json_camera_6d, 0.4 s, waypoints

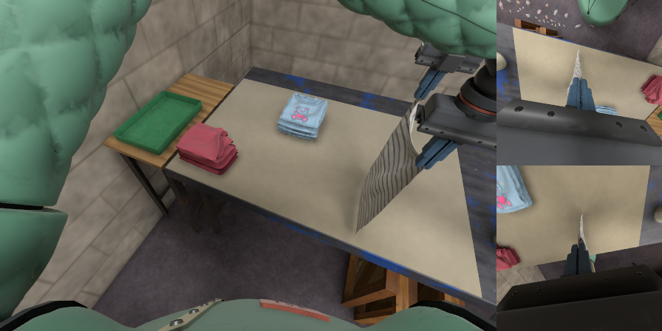R 435 -182 545, 1 62 79, 91 32 -26, 1. L 335 -9 411, 0 62 79, -91 -32 26, 2. Base. Head 0 52. Camera 1521, -1 -62 -79
{"right": {"position": [0.435, -0.182, 0.545], "rotation": [0.411, -0.720, 0.560, 0.912, 0.321, -0.257], "gripper": 0.001}, "left": {"position": [0.335, -0.009, 0.411], "rotation": [-0.413, 0.717, -0.561, -0.911, -0.324, 0.257], "gripper": 0.002}, "base": [0.000, 0.000, 0.000], "head": [-0.001, 0.899]}

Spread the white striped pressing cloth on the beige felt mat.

{"right": {"position": [0.424, -0.173, 0.566], "rotation": [0.418, -0.714, 0.561, 0.908, 0.330, -0.257], "gripper": 0.001}, "left": {"position": [0.323, 0.001, 0.431], "rotation": [-0.424, 0.714, -0.556, -0.906, -0.331, 0.265], "gripper": 0.000}, "base": [0.000, 0.000, 0.000], "head": [-0.001, 0.899]}
